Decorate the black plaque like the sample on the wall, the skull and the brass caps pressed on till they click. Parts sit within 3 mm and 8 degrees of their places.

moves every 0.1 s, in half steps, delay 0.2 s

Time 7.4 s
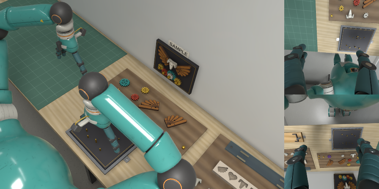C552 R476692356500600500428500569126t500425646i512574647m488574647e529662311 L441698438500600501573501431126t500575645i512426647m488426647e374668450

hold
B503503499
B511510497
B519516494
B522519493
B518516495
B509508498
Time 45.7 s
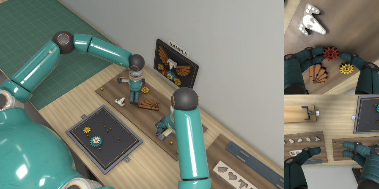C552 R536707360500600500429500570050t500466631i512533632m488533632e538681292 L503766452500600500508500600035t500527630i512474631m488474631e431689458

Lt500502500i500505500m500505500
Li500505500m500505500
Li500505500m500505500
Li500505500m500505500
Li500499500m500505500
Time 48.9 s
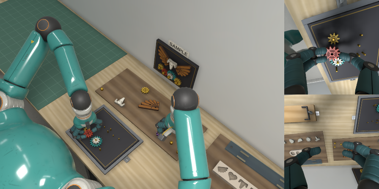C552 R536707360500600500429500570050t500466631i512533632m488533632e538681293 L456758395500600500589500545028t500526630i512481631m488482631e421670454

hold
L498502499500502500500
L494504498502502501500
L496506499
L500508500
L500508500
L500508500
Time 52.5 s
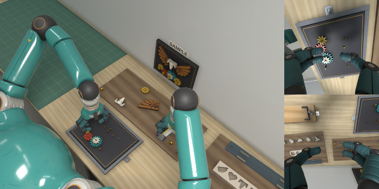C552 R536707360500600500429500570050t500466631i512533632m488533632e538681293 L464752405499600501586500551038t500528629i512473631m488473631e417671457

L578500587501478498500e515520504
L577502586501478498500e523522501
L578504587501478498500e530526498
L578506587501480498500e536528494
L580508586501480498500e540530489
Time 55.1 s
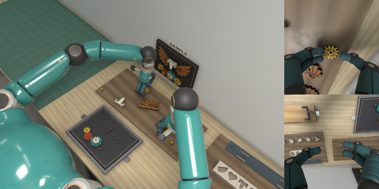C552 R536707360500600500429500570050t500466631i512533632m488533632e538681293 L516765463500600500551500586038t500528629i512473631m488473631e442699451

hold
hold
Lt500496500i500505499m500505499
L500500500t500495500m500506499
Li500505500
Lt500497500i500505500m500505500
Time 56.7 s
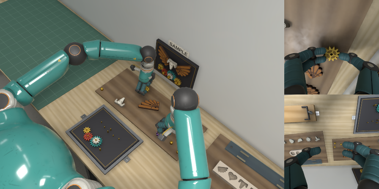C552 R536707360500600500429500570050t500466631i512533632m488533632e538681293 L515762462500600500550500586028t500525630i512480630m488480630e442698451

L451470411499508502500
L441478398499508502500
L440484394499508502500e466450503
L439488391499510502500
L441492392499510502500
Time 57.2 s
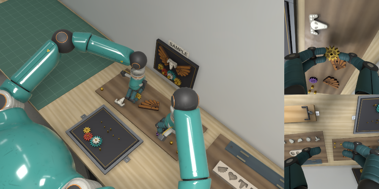C552 R536707360500600500429500570050t500466631i512533632m488533632e538681293 L502754438500600500556499583028t500525630i512480630m488480631e430682455

L439494391499510502500
L439494391499508502500
L439498391499508502500
L441500392499510502500e511470470
L441502392499510502500e518470463
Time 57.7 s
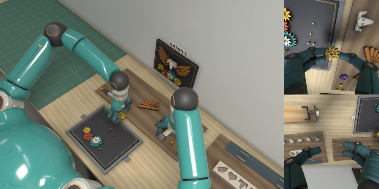C552 R536707360500600500429500570050t500466631i512533632m488533632e538681293 L487752412500600501562499578028t500525630i512480630m488480631e428675453

L441504392499508502500e525482463
L447510407499508502500e532504474
L459516427499506502500
L476522457497504500500
L491524480
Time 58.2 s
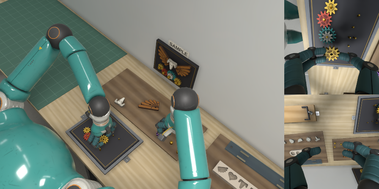C552 R536706360500600500429500570050t500466631i512533632m488533632e538681293 L472754384500600501569499573028t500525630i512480630m488480631e433670444

L498518496
hold
hold
hold
L499502502500500497500
L497504500499500494500
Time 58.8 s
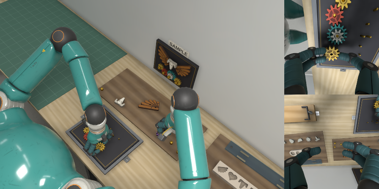C552 R536707360500600500429500570050t500466631i512533632m488533632e538681292 L470758380500600500570500572028t500525630i512480630m488480631e437671441

L497506500
L500508500
L500510500
L500510500
L500512500
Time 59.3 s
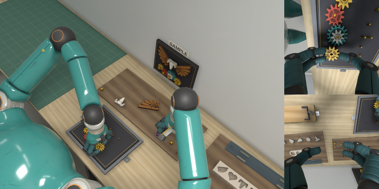C552 R536707360500600500429500570050t500466631i512533632m488533632e538681292 L470759380503600499570498572028t500525630i512480630m488480631e437672442

L500516500
L500518500
L500516500
L500510500
hold
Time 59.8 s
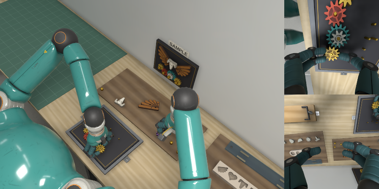C552 R536707360500600500429500570050t500466631i512533632m488533632e538681292 L470763380503600499570499572028t500525630i512480630m488480631e438673441

hold
hold
Lt500497499i500502500m500503499
Lt500500499i500501500m500501500
Lt500502500i500498500m500498500
Lt500503500i500497500m500497500
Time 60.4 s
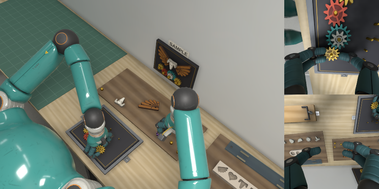C552 R536707360500600500429500570050t500466631i512533632m488533632e538681292 L470764380503600499570498572028t500525630i512480631m488480631e439674441

Lt500504500i500494500m500494500
Lt500502500m500495500
Lm500496500
Lt500499500
hold
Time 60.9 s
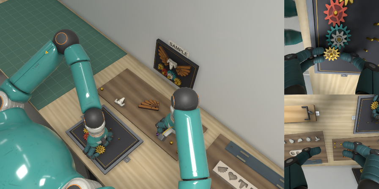C552 R536707360500600500429500570050t500466631i512533632m488533632e538681292 L470764380503600499570498572037t500529630i512475631m488475631e439674441

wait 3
L500492500
L500478500
L500462510
L498448524
L495450553
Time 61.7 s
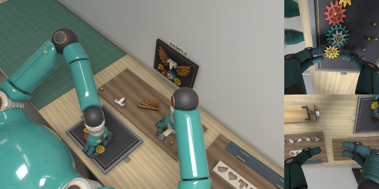C552 R536707360500600500429500570050t500466631i512533632m488533632e538681292 L470761380503600500570498572037t500528630i512474631m488473631e438673442

L493466590
L492484615
L491492622502502501500e417518564
L491496622e419518552
L491500619502500501500e422520545
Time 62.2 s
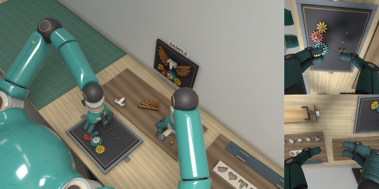C552 R536707360500600500429500570050t500466631i512533632m488533632e538681292 L468751405502600499570499571037t500528630i512474631m488473631e417673458

L492504620
L491506622502500501500
L491510622
L492512620502502501500
L491516612
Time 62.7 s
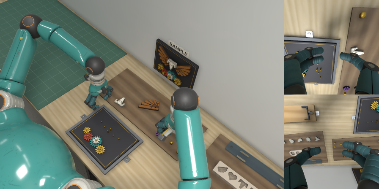C552 R536707360500600500429500570050t500466631i512533632m488533632e538681292 L465752438501600499570500571037t500528630i512474631m488473631e398680469

L493520600e471518510
L494524577
L496524549
L498518524
L501508508
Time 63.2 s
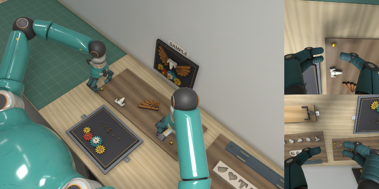C552 R536707360500600500429500570050t500466631i512533632m488533632e538681293 L463757461500600499571500571037t500528630i512474631m488473631e391685472

hold
hold
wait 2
L501508498t500494500i500505500m500505500
L500516497
L498522499i500505500m500505500
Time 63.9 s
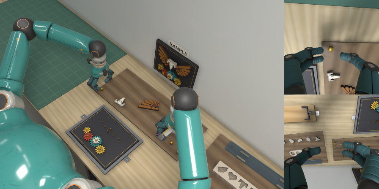C552 R536707360500600500429500570050t500466631i512533632m488533632e538681293 L463759463500600500571500571037t500528630i512474631m488473631e390686472

L499522502t500498500i500505500m500505500
L500522500t500498500m500504500
L498520499t500498500
L498518499t500501499m500501499
L500514500t500499499i500503499m500503499
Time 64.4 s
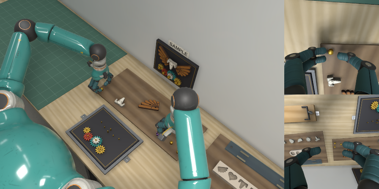C552 R536707360500600500429500570050t500466631i512533632m488533632e538681293 L463764463500600500571500571024t500522630i512481631m488480631e391689473

Lt500500499i500501500m500501500
L500502500t500497499i500502499m500502499
Lt500498500i500499500m500499500
Lt500499501
Lt500497501i500504501m500503501
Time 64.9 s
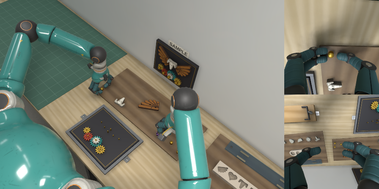C552 R536707360500600500429500570050t500466631i512533632m488533632e538681293 L463767463500600500571500571020t500520629i512483630m488483630e391690473

Lt500495501m500504501
Lt500495500i500505500m500505500
Lt500496500i500505500m500505500
Lt500497500i500505500m500505500
Lt500497500i500505500m500505500
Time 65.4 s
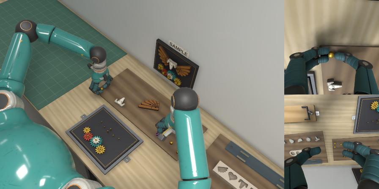C552 R536707360500600500429500570050t500466631i512533632m488533632e538681293 L463767463500600500571500571009t500514630i512488631m488487631e391690473

Lt500501500i500500499m500505500
Li500499500m500503500
Lt500498498i500502499m500501499
Lt500495497i500504498m500501498
L500498500
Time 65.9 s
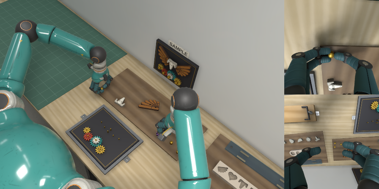C552 R536707360500600500429500570050t500466631i512533632m488533632e538681293 L463767463500600500571500571006t500514630i512490631m488492631e391690473

L500490500t500496499m500502499
L501478498t500497499i500503499
L501464493
L502456478
L506458443e514472489
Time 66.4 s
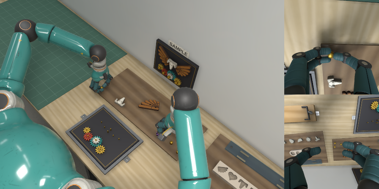C552 R536707360500600500429500570050t500466631i512533632m488533632e538681293 L463763462500600500571500571004t500512629i512491631m488492630e391688473

L507468410e528468484
L509476391i500504498m500503498
L509482388499500502500
L509488388
L510492387
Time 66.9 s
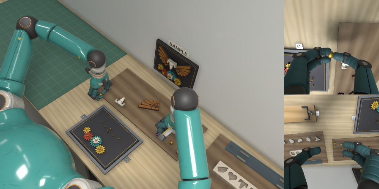C552 R536707360500600500429500570050t500466631i512533632m488533632e538681293 L465755442501600501571499571003t500512629i512491631m488492630e396682470

L510492387e568470465
L508494385
L508498385499500502500t500497499i500504498m500502499
L510500387
L509502388
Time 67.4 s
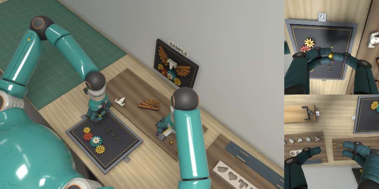C552 R536706360500600500429500570050t500466631i512533632m488533632e538681293 L467753411500600501571500571003t500512629i512491630m488492630e413675461

L509506391
L508514411e561490439
L506520435
L503524468t500496498i500505497m500503499
L500524490
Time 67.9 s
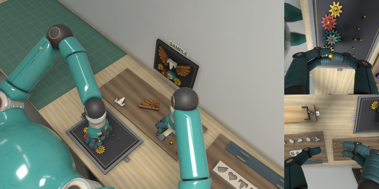C552 R536707360500600500429500570050t500466631i512533632m488533632e538681293 L470755383500600500571500571003t500512629i512491630m488492630e433671445

L500516500
hold
hold
hold
L499504502
L499506502501502498500
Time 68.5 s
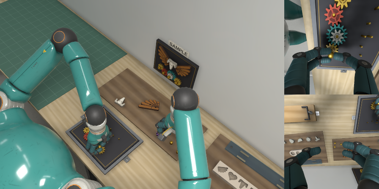C552 R536707360500600500429500570050t500466631i512533632m488533632e538681293 L470759380500600500571500571003t500512629i512491630m488492630e438672441

L499508502
L500508500
L500510500
L500508500
L500508500
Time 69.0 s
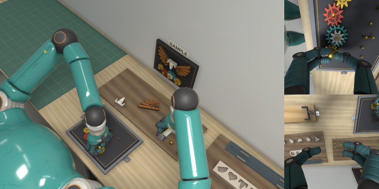C552 R536707360500600500429500570050t500466631i512533632m488533632e538681293 L470761381501600500571499570003t500512629i512491630m488492630e438673441

L500508500
L500506500
hold
hold
hold
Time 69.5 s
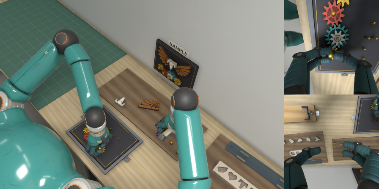C552 R536707360500600500429500570050t500466631i512533632m488533632e538681293 L470763380501600500571499570003t500512629i512492630m488492630e439674441

Lt500498499i500503499m500501500
Lt500499500i500501500m500501500
Lt500502500i500498500m500499500
Lt500503500i500497500m500497500
Lt500504499i500496499m500496499
Lt500507500i500492500m500491500
Lt500504500m500491500
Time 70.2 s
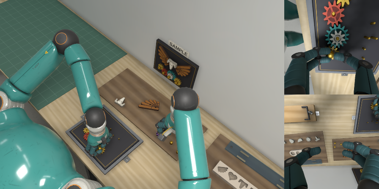C552 R536707360500600500429500570050t500466631i512533632m488533632e538681293 L470763380501600500571499570008t500514629i512489631m488490631e439674441

Lm500494500
Lm500498500
hold
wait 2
L500494500
L498486499
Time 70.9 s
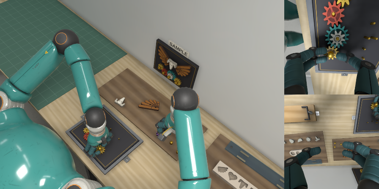C552 R536707360500600500429500570050t500466631i512533632m488533632e538681293 L470763381501600500571499570020t500519629i512482631m488482630e439674441

L495482493499500502500
L487484487
L486490486
L486496489
L492502494
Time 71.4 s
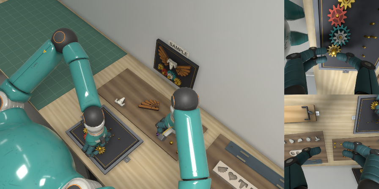C552 R536707360500600500429500570050t500466631i512533632m488533632e538681293 L468759379500600500571500570020t500519629i512482631m488482630e438672441

L497506497
L500510500
L502510501
L502510501
L500512500t500501502
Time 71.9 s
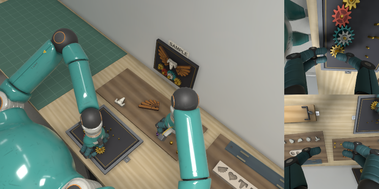C552 R536707360500600500429500570050t500466631i512533632m488533632e538681293 L467760378500600500571500570020t500518628i512482631m488482630e438672440

L500514500t500502503
L498516499
L498518499t500503505
L498520499t500504506
Lt500505507
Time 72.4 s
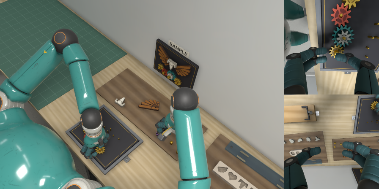C552 R536707360500600500429500570050t500466631i512533632m488533632e538681293 L467761378501600500571499570018t500517626i512482631m488482630e439672440

L496522499t500506508
Lt500507508
Lt500507509
Lt500508510
hold
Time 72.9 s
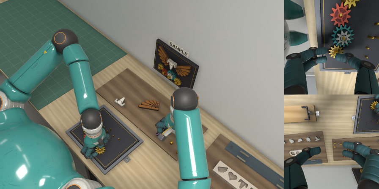C552 R535707360500600500429500570050t500466631i512533632m488533632e538681293 L467761378502600500571498570018t500517625i512482631m488482630e439672440

Lt500509511
L497514497t500521510i500491500m500491500
L497504497499500504500t500531511i500485502m500485502
L499492502t500533509i500487501
L503482505t500530507
L513470513499496502500t500503498
L529464531500490500500t500488495e477488515
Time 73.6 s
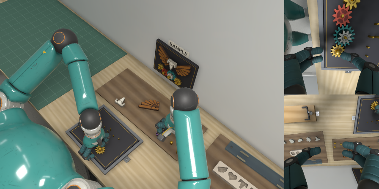C552 R536707359500600500429500570050t500466631i512533632m488533632e538681292 L467759378501600501571499570059t500544636i512469632m488469632e438671440

L548468555500484500500t500486496e475496524
L566480574500480500500t500491497e482510529
L577490586500476500500e488518527
L580494589500474500500
L580498589500474500500
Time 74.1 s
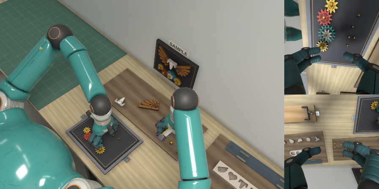C552 R536706360500600500429500570050t500466631i512533632m488533632e538681292 L477752389500600500563500578052t500536632i512467632m488467632e433671445

L580502591501474498500
L579504590501476498500
L580506589501476498500
L578510587501474498500
L580512589501474498500
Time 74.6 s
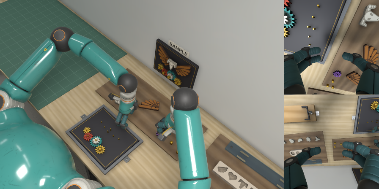C552 R536706360500600500429500570050t500466631i512533632m488533632e538681292 L500752416500600499541501591050t500534631i512467632m488467632e436681449

L577516583501476498500
L567522573503480500500
L551524557503484500500
L533524535501490498500
L517518517
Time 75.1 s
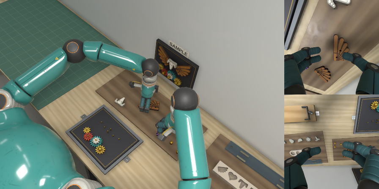C552 R536707360500600500429500570050t500466631i512533632m488533632e538681293 L518755436499600500521501598050t500534631i512467632m488467632e445690445

L506508505501498498500
hold
L500500500
hold
L500506500
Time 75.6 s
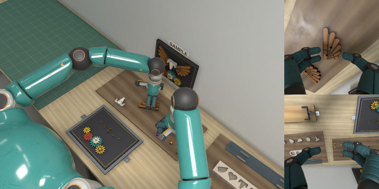C552 R536707360500600500429500570050t500466631i512533632m488533632e538681293 L523759441500600500516500599050t500534631i512467632m488467632e449695442

L499514502
L499520502501502498500
L502522501
L502520501
L500516500
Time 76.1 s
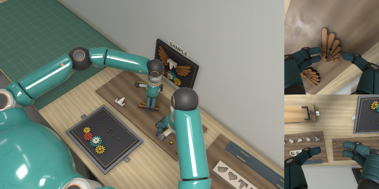C552 R536707360500600500429500570050t500466631i512533632m488533632e538681292 L523763442500600501517499599050t500534631i512467632m488467632e449697443

L498510499
hold
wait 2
Lt500496499i500505499m500505499
hold
hold
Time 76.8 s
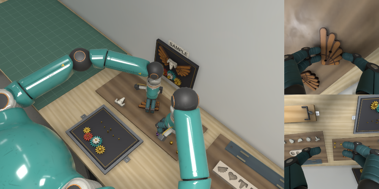C552 R536707360500600500429500570050t500466631i512533632m488533632e538681292 L523765441500600501517499599048t500533630i512468632m488468632e449698443

Lt500500501i500499500m500498500
Lt500498500i500500499m500500499
Lt500495499i500502499m500502499
Li500503499
Lt500495497i500504498m500504498
L500498500
L500492500
L501480498t500495498
L501470498
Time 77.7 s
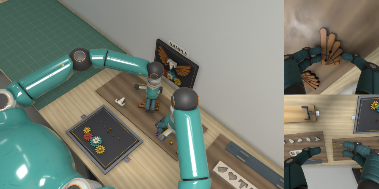C552 R536707360500600500429500570050t500466631i512533632m488533632e538681293 L523765441500600501517499599046t500532630i512469631m488469631e449698443

L494464492500518500500
L482466478500544500500e482468509
L474472466500562500500
L471480463500570500500
L471486463500570500500
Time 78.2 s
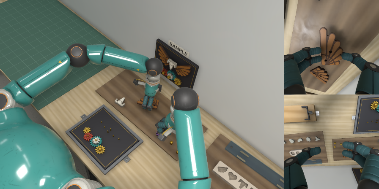C552 R536706360500600500429500570050t500466631i512533632m488533632e538681292 L520756437501600501544499590046t500532630i512469631m488469631e445691444

L472488462499570502500
L472490462499570502500
L472492462500570500500
L472494462500572500500
L471494463500570500500
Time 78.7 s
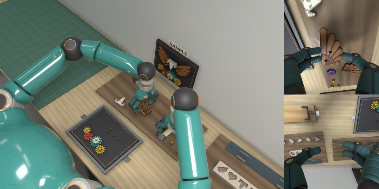C552 R536707360500600500429500570050t500466631i512533632m488533632e538681292 L512753427500600500590500543046t500532630i512469631m488469631e441688449

L471494463500570500500e489492507
L472496462499570502500e492492504
L472496462499570502500
L472496462500570500500
L471498463498570499500
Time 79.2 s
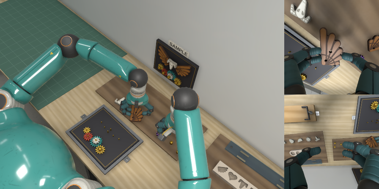C552 R536706360500600500429500570050t500466631i512533632m488533632e538681293 L505752417500600500599500484046t500532630i512469631m488469631e439687450

L471500463498570499500
L471500463500570500500
L472500462500570500500
L472500462500572500500e501500498
L472502462500570500500e501500498
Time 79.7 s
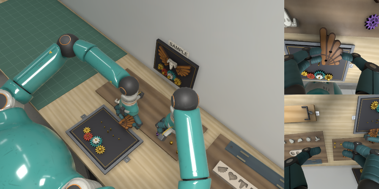C552 R536707360500600500429500570050t500466631i512533632m488533632e538681292 L497751407500600500568500426046t500532630i512469631m488469631e437688452

L472504462500570500500e505504497
L472506462500570500500
L474512466499566502500
L477522471499558502500
L484530479500540500500
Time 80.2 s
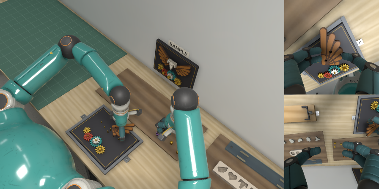C552 R536706360500600500429500570050t500466631i512533632m488533632e538681293 L489753397500600500508500400046t500532630i512469631m488469631e439689451

L493530489
L498524499
L499512502498500499500
hold
L500498500500500500500
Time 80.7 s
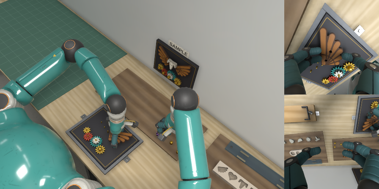C552 R536707360500600500429500570050t500466631i512533632m488533632e538681293 L487759393500600500484500401046t500532630i512469631m488469631e441694451

hold
L500500500
L498502499502500501500
L498506499503500503500
L498508499
